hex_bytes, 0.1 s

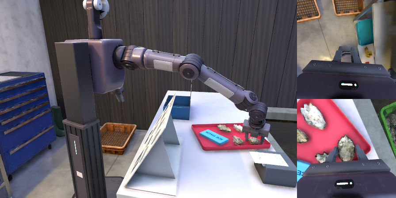R 533 520 869, 23 91 34, 83 0 -56, 56. L -239 513 1529, 27 95 13, 85 -17 -50, 26. Base. Camera 1342, -1 31 95, 100 2 0

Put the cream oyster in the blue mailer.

8048027FB800800800CD1800800800800800800C2D800800800
